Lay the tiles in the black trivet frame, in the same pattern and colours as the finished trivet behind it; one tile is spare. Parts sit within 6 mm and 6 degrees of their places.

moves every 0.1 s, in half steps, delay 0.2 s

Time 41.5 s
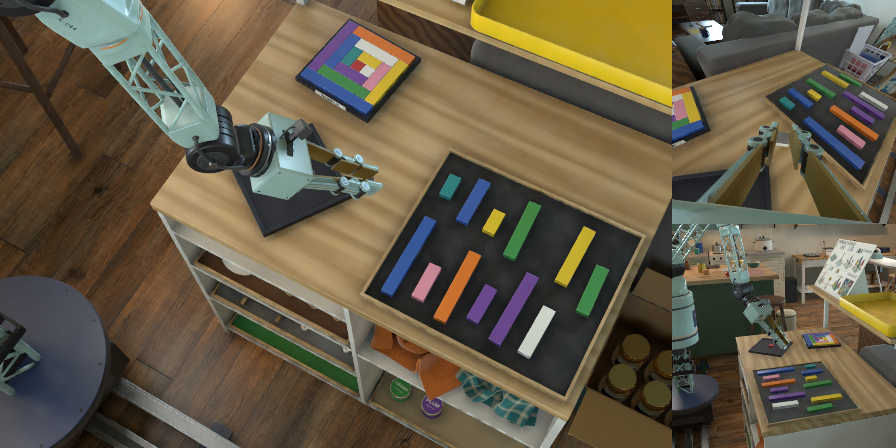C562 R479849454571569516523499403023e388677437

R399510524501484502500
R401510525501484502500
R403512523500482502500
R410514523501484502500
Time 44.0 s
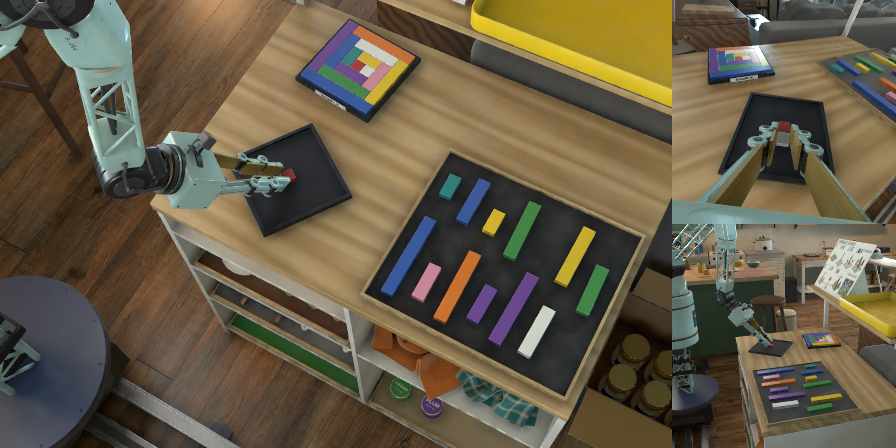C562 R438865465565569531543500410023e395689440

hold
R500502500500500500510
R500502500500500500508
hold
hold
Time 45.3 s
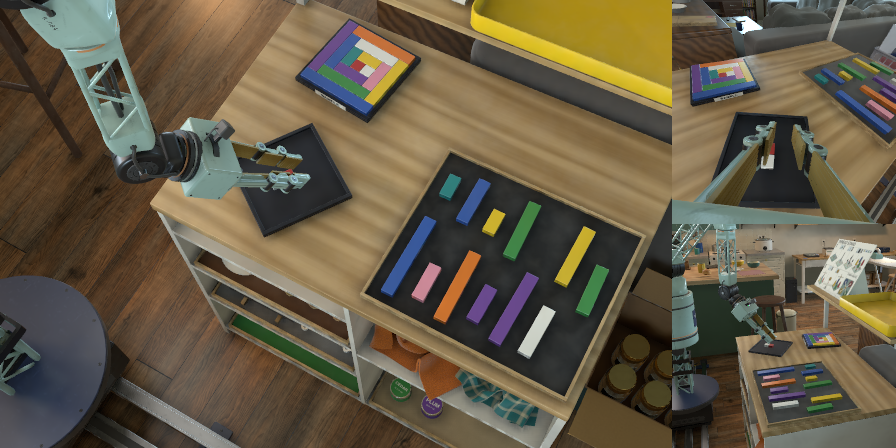C562 R454854461568570523531501405046e387677440

R605488475498532501500
R605492477498530500500
R605496477498530500500
R605500475498530500500
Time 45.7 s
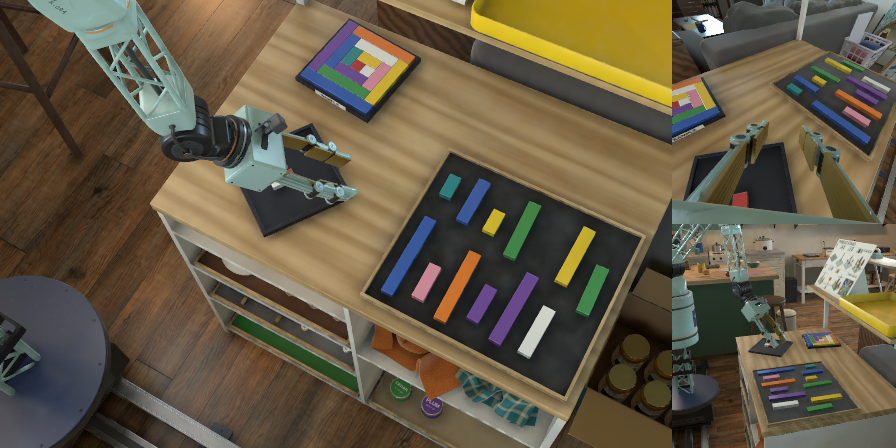C562 R478851456570571509511501401062e387677443

R603502476498530500500
R597502477498528500500
R588504479498526500500
R581506481497524497500
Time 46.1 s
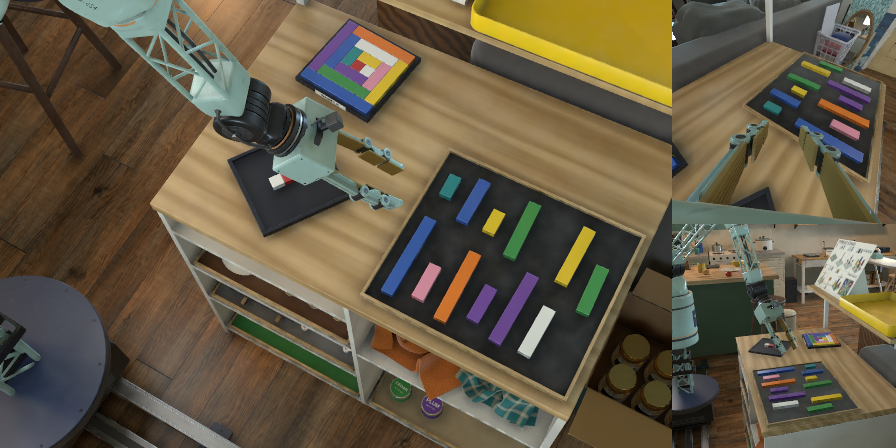C562 R500851450568573494490501401062e391684446

R575508482497522497500
R572510483499520498500
R570510483499520498500
R570512485498520500500
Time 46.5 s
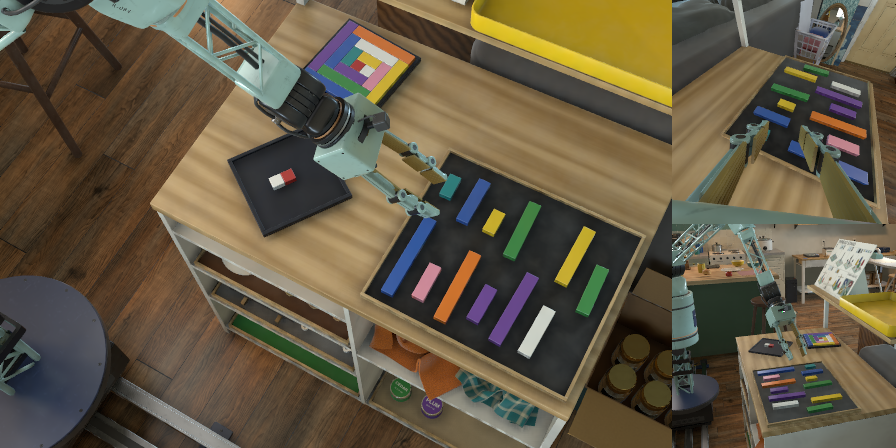C562 R517853446566573483474501404062e396693448

R570514485498518500500
R572518483499520498500
R575524482499520498500
R561530486499518498500
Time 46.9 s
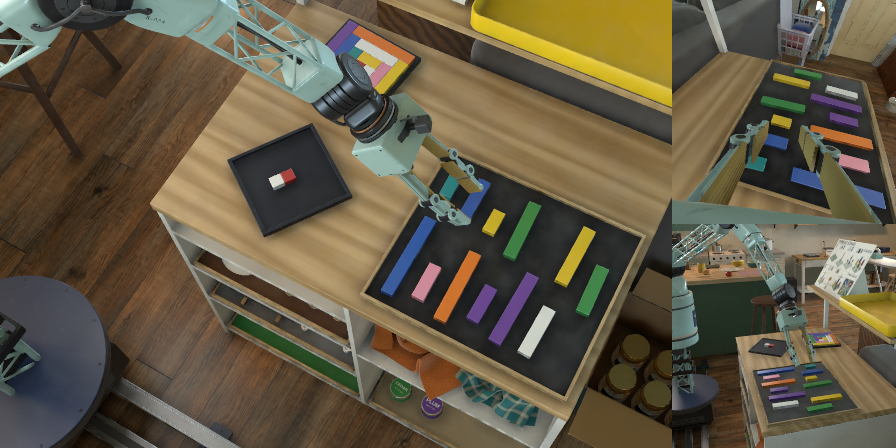C562 R533855443562574473459500409062e403706450

R540534489499512498500
R522532493499506498500
R512528495
R505518497
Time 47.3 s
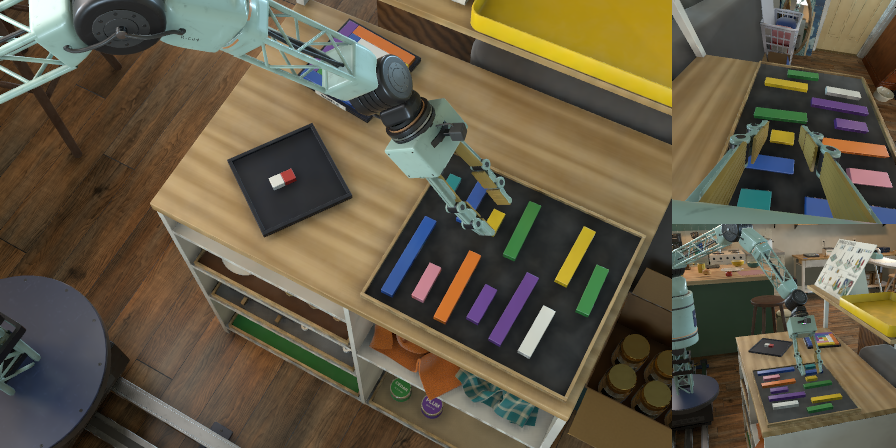C562 R542861441558575467451500413062e407717451

R502506499
R500500500499500498500
hold
hold
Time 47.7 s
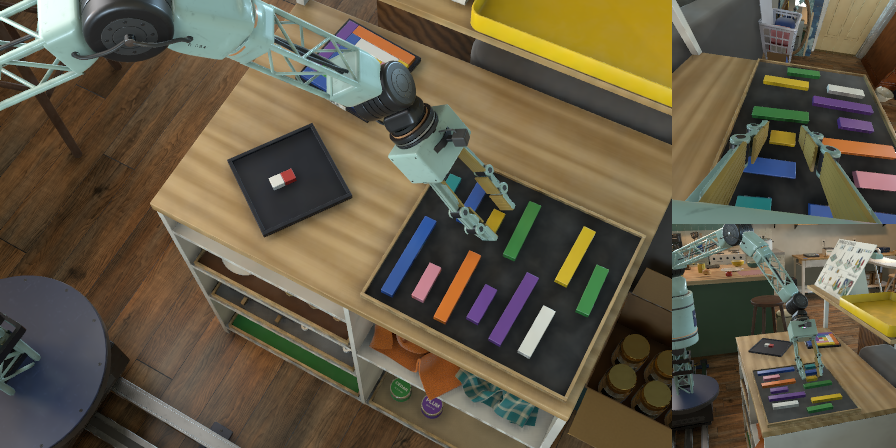C562 R543864440559574466450500413062e409722451

hold
hold
R500502500500500500482
hold
R500500500
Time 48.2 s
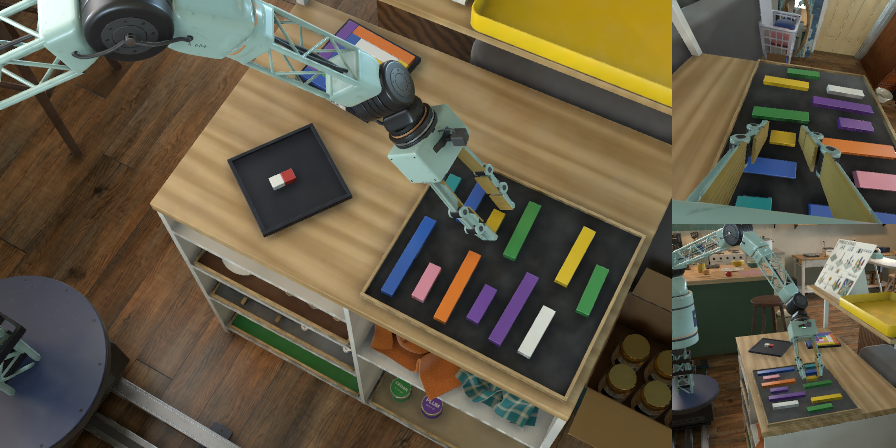C562 R543864440559573466450500413062e409722452

hold
hold
hold
R500496500500500500494
R498480500
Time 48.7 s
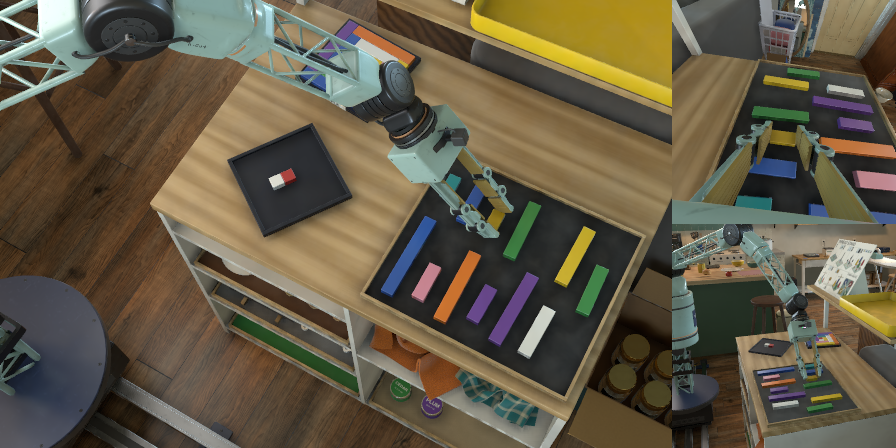C562 R543864440559573466450500413048e409722452

R489462501
R461452509502506500500
R433454514500512502500
R413462517498516501500
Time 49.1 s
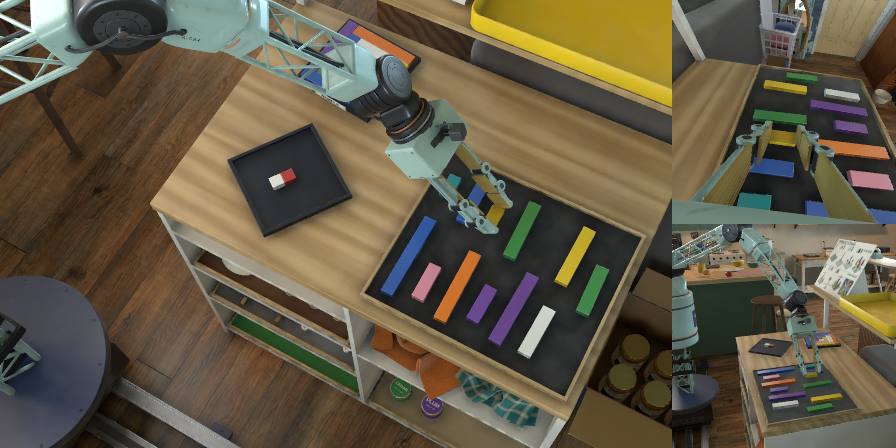C562 R540857441559573466449501414048e406714452

R404474519499520504500
R400484520499522504500
R398492520499522506500
R398496520497522503500
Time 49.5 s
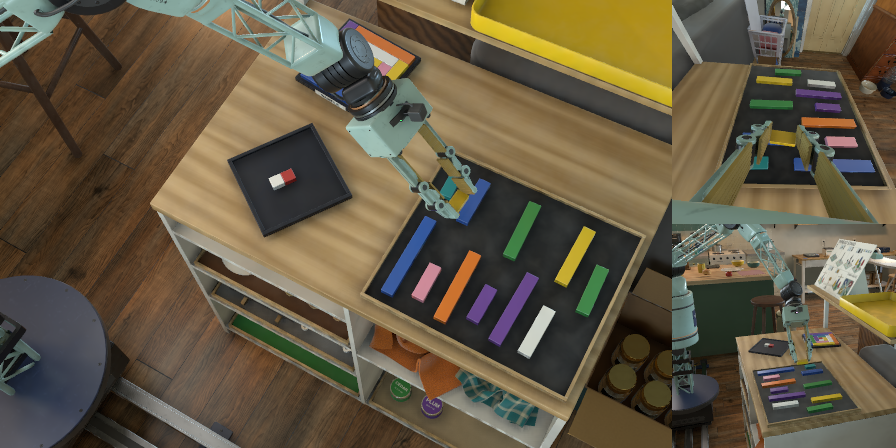C562 R520851446556573460440502420048e398700459

R398498520497522503500
R400500520499520504500
R398504520499522506500
R398504520499522506500
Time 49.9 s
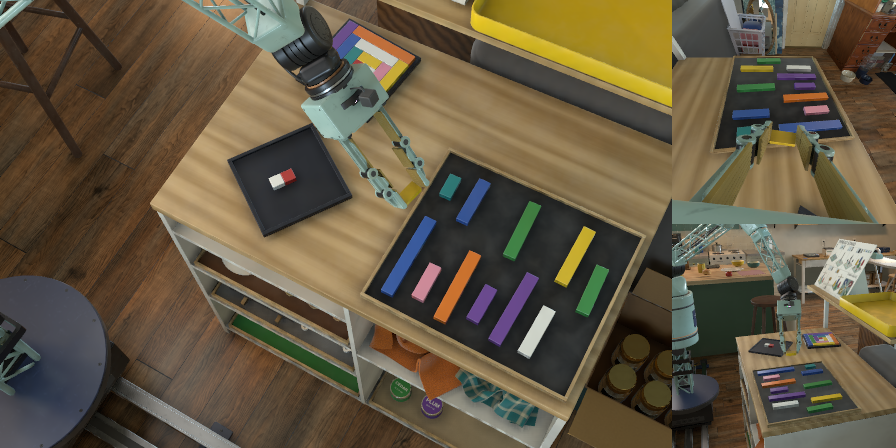C562 R498850450550573453430502429048e391692467

R398506522499522506500
R398510520499522504500
R398512522499520504500
R398514520499520504500
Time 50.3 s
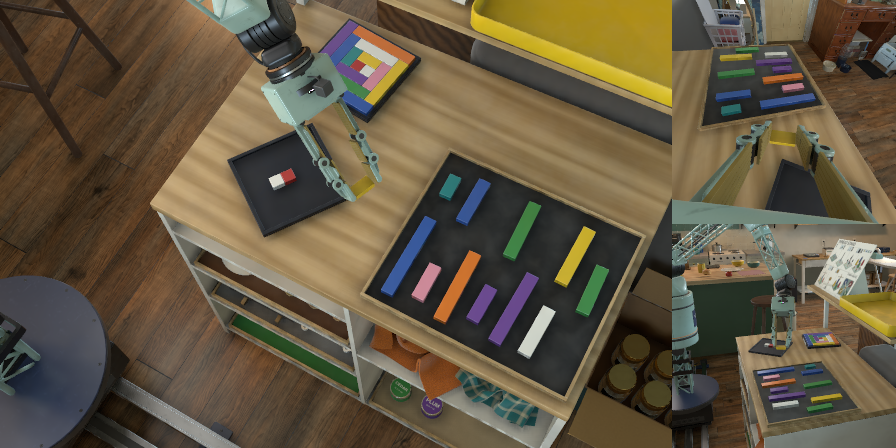C562 R475851455542573446420502440048e384688476

R400516520499520504500
R408518520499520504500
R419518517499518504500
R439516512499514504500
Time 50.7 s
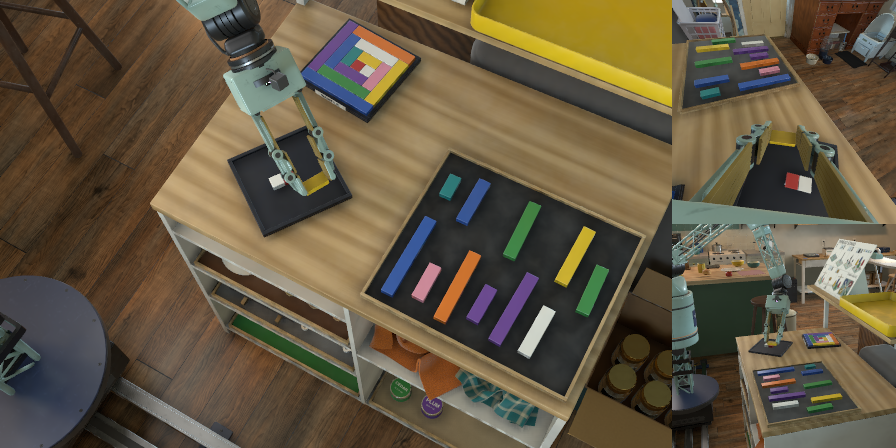C562 R454854459535573441413502450048e379686485

R463512507499510504500
R483506504
hold
hold
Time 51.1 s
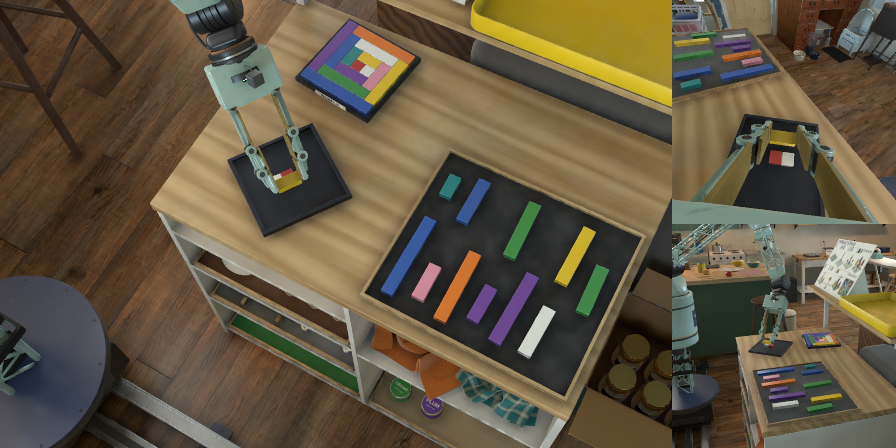C562 R445856461530573439410500456048e377687489

hold
hold
R500504500
R498516500
R498528500
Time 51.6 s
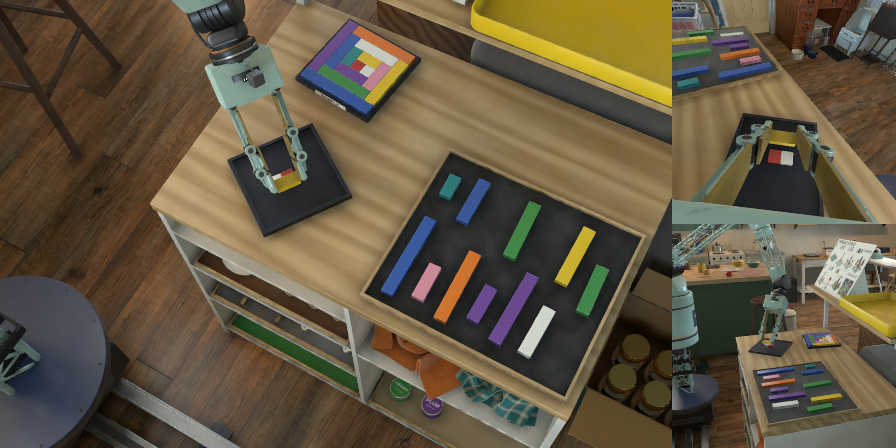C562 R445856461530573439410500457048e377687489

R500528502
R500522502
R498518501
R497514503
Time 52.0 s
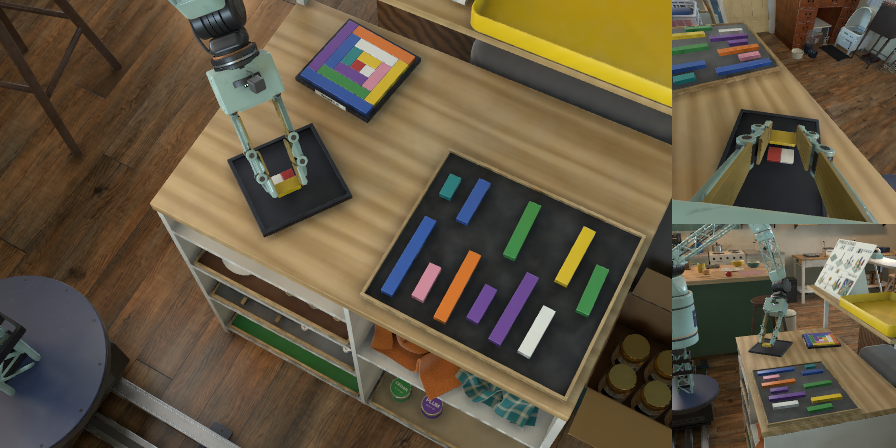C562 R445861461530573438410500457048e380692490

R497510503
R500506502
R502504500
hold
